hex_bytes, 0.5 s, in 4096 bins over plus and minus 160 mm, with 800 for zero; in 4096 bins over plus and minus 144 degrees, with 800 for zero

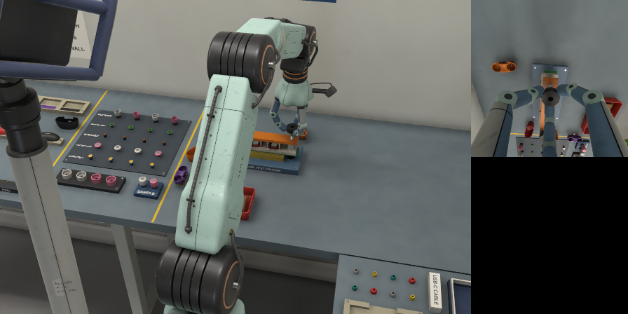R 127 879 1146, 0 100 0, -61 0 -79, 25, tips 0 -18 146, 19 11 146, -18 10 146. Base. Camera 1002, -1 65 76, 100 2 0

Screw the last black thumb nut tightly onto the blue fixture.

7F17FC8447FE7FF7FFEDC800800800800800800800800800800800800
